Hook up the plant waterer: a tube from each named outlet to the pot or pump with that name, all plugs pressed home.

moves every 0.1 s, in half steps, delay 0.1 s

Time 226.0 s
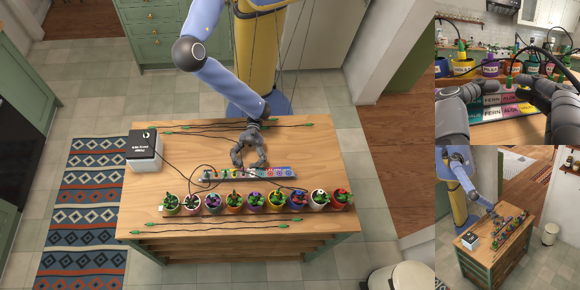C560 R521780389478509403402498522026t500475658i515523660m485526661e467674445

R584440552513490482500
R563436539517498462500
R532442529522506445500e455432506
R501458522525514437500e444424512
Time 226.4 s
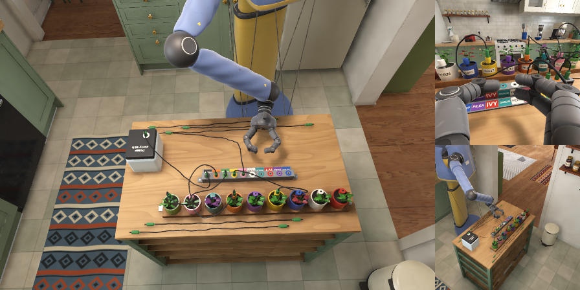C560 R535769399485524404403517520025t500475658i515523660m485524661e458666448

R479476517527522435500e432426521
R466490515527526437500e427434534
R459494518529528439500e412450552
R457494520528532441500e404482565
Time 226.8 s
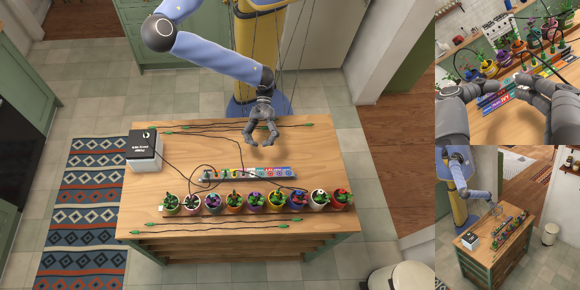C560 R528766403487553416430556545025t500475658i515523660m485524661e438656458

R453494522526536443500e412488568
R444492522524540447500e417484569
R432494525523544449500e419478575
R419498527521550452500
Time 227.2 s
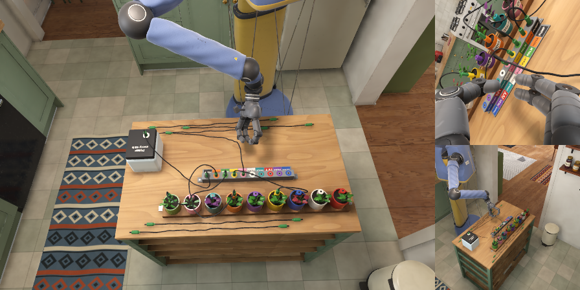C560 R517766407490570429468565569025t500475658i515523660m485524661e420653472

R415498528519554454500
R415500528516558458500
R417500529516560460500
R421502529513562463500
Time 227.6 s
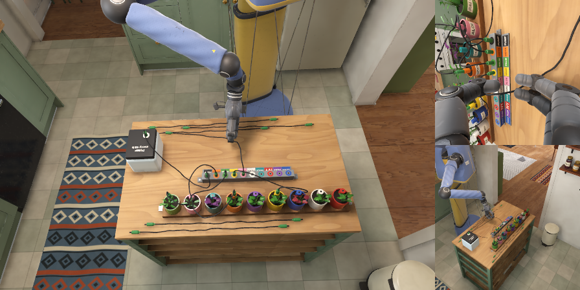C560 R498767413490582444522557579025t500475658i515523660m485524661e406650488

R421502529513564465500
R421502529510566469500
R419502531510566471500
R421502531510566473500
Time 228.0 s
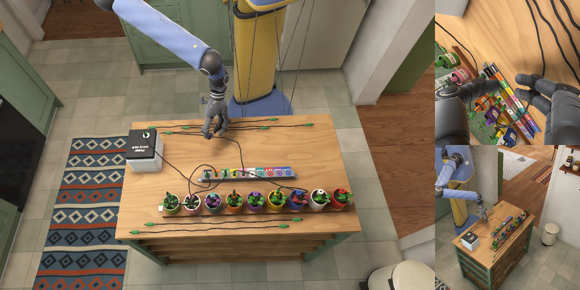C560 R481769420488589457570538560025t500475658i515523660m485524661e398647500

R421504531510568473500
R423504531510570475500
R427504530507570479500
R427504530507570481500
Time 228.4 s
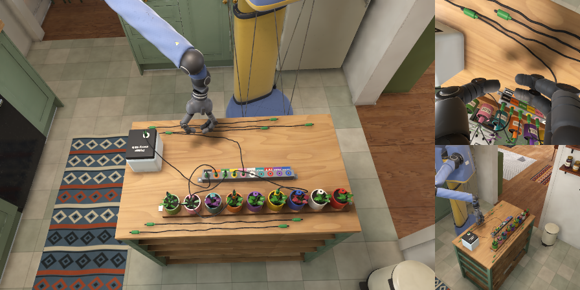C560 R463770426488594469597518517025t500475658i515523660m485524661e392644511

R429506530509570481500
R433506529507570481500
R433506529506570483500
R435508529506570485500
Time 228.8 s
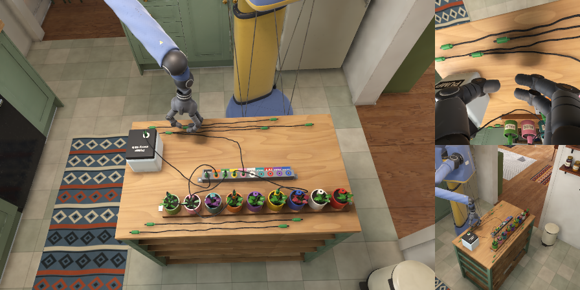C560 R447772433489598481593503465025t500475658i515523660m485524661e388641520

R440510528508572485500
R444512526508572485500
R446514525508570487500
R457520520508562489500
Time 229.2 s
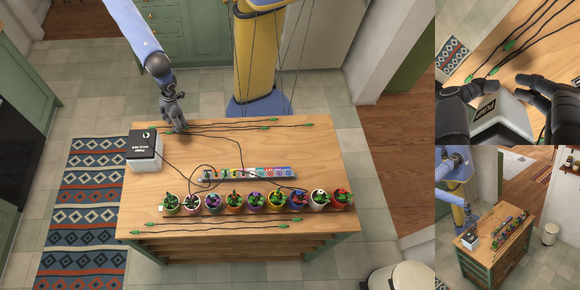C560 R434776439494599492561497421025t500475658i515523660m485524661e386639526

R469526516508552489500
R482528512507538491500
R493528505507522495500
R500516502504510499500
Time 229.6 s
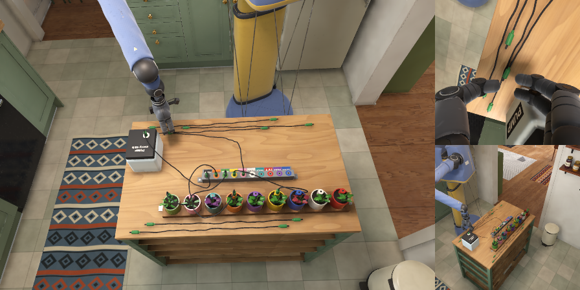C560 R428782441500600499530499405025t500475658i515523660m485524661e386640524

R502502502
R501496504
hold
hold
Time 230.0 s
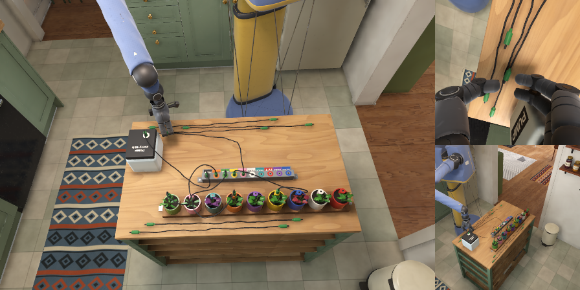C560 R428784441500600500528500404025t500475658i515523660m485524661e387640524

hold
R504516501500510500500t500501500m500499499
R508534499500520500500
R508540499500522500500
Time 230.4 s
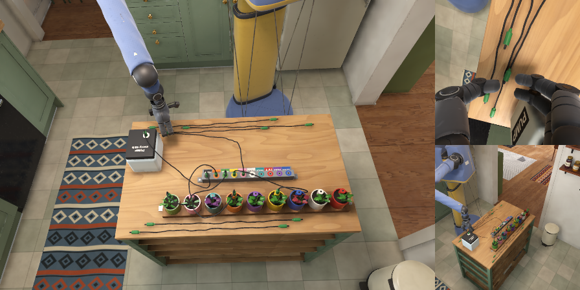C560 R428787441500600501523501403025t500476658i515523660m485523660e388641521

R508538499498520500500
R506530503498514500500
R501522504
R502514502
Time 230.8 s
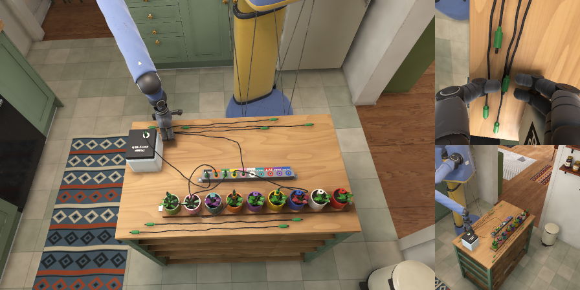C560 R429795440500600500510500401024t500476658i515523660m485523660e389643518

R502506502
R502500502
hold
R501498504t500504500i500496500m500496500
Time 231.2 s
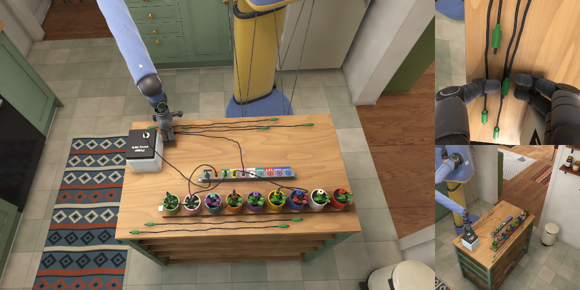C560 R429797440500600500510500401024t500476658i515523660m485523660e389644517

Ri500495500
Rt500504500i500495500m500495500
Rt500503500i500495500m500495500
Rt500503500i500495500m500495500
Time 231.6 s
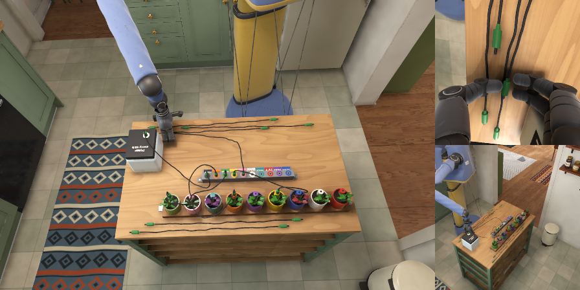C560 R429797441500600500510500401015t500480658i515518660m485519660e389644517

Rt500503500i500495500m500495500
Rt500503500i500495500m500495500
Rt500504500i500495500m500495500
Rt500504500i500495500m500495500
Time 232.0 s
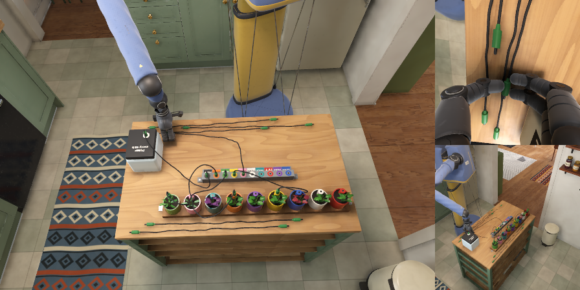C560 R429797441500600500510500401007t500483659i515512660m485513660e389644517

Rt500499500i500495500m500501500
Rt500501499i500499499m500499499
Rt500510494i500492495m500492496
Rt500519489i500486491m500485492
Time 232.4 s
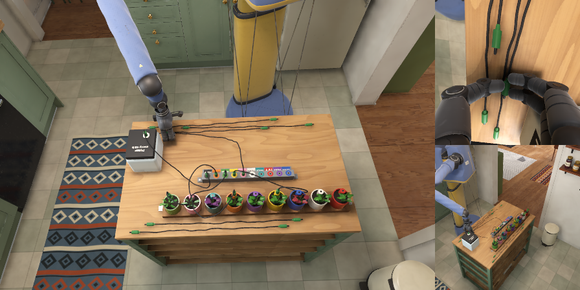C560 R429797441500600500510500401005t500483659i515510661m485512660e389644517

Rt500524483i500481487m500480488
hold
R502500502t500524483m500479488
R502504502i500481488
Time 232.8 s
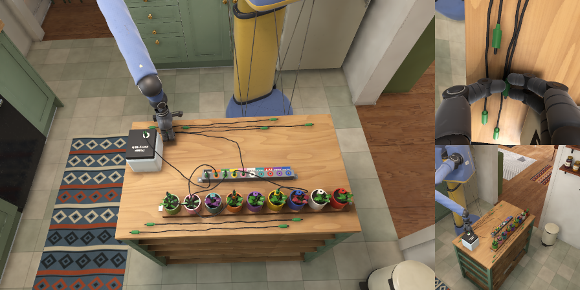C560 R429797441500600500510500401003t500485659i515509660m485512660e389644517

hold
hold
hold
R503480505497494506500
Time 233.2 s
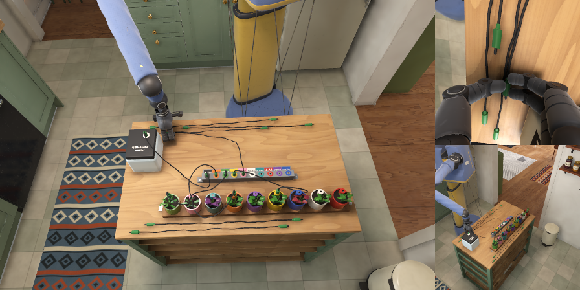C560 R429797441500600500510500401003t500485659i515509660m485512660e389644517

R508454503495490509500
R517426492488494510500i500480487m500478487
R528410476483498508500
R539408455479502503500
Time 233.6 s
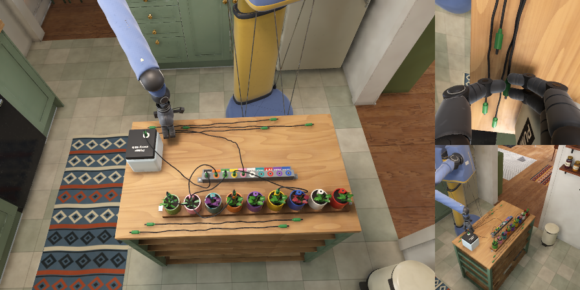C560 R432783438494599491515492401002t500485659i515509661m485512661e387640523

R545412436476506499500
R545416426474508496500
R541418421472508496500
R540418421473508494500
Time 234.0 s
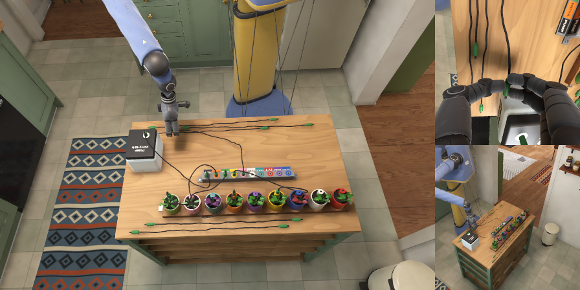C560 R441767424495597475510476403002t500485659i515509661m485512661e386639524

R539418423473508494500
R539418423471508494500
R539420423471508492500
R538420420471510490500
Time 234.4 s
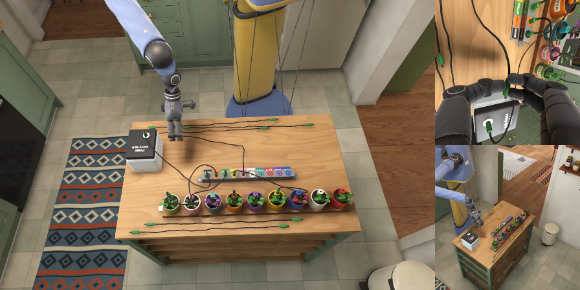C560 R449749405497590456503456410002t500485659i515509661m485512661e387638524

R536418420469510490500
R534416420469510490500
R534418420469510488500
R534418420468510485500
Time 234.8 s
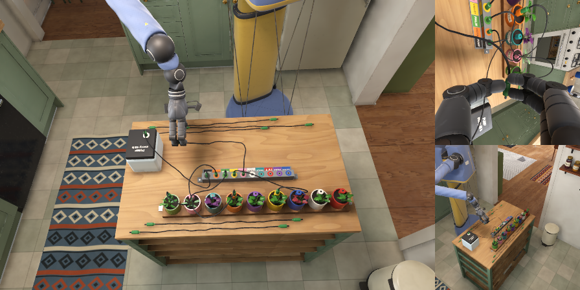C560 R456732386499579438492438422002t500485659i515509661m485512661e388639521

R534420420468512483500
R534418418467512479500
R532420420467512477500
R528424417463514473500
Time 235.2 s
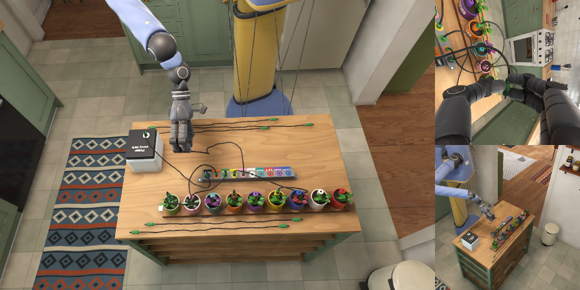C560 R463714367503562422476425439002t500485659i515509661m485512661e390640516

R526430415462516466500
R522446418460520456500
R512470427459520448500
R499520449464520442500
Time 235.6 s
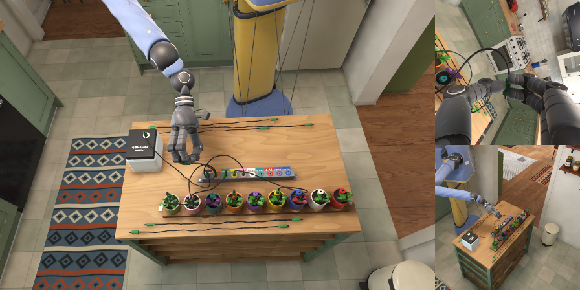C560 R469700348505538408447423465002t500485659i515509661m485512661e393643510

R484562473470518441500
R474596498474516442500e522534461
R467614516478514442500e527538455
R468616526482512445500
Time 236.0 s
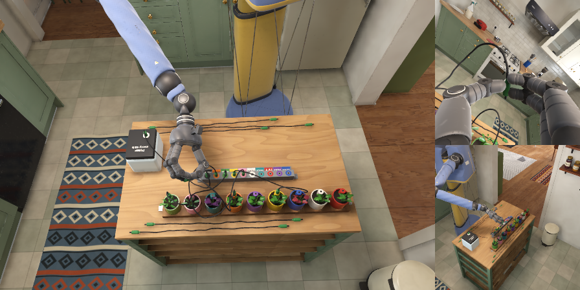C560 R465715342504517402414450487002t500485659i515509661m485512661e397649503

R469620534485512449500
R471620536486510456500
R475620535487508462500
R484606524488504474500e547576452
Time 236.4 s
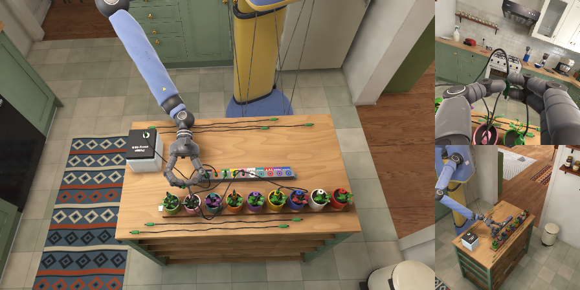C560 R457743349501505400401487498002t500485659i515509661m485512661e403662495

R496592514490502484500e549568452
R503566505494502487500e539558467
R501544504496500487500
R501518504499500492500
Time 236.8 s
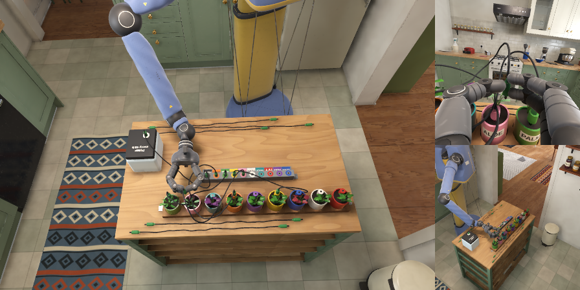C560 R457759350501500400400497499002t500485659i515509661m485512661e411674489

R501502504
hold
hold
hold
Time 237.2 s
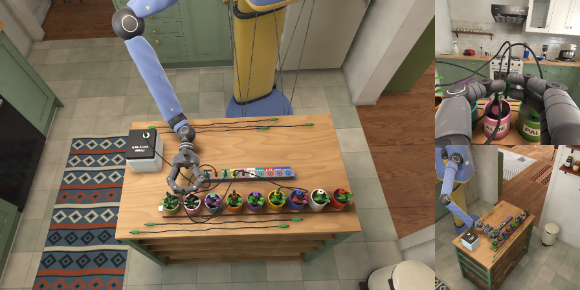C560 R457760350501500400400500499002t500485659i515509661m485512661e411674489

hold
R508498501
R514502500
R512506500
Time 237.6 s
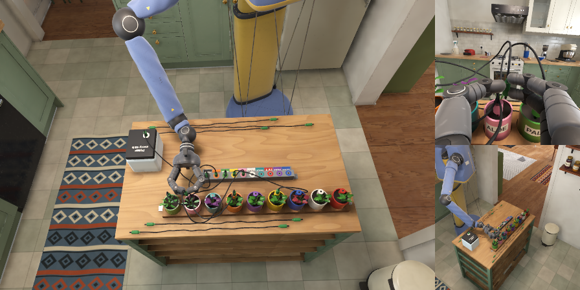C560 R458761349501500400400500499002t500485659i515509661m485512661e412675488

R506508501
hold
R501498504
R512496504
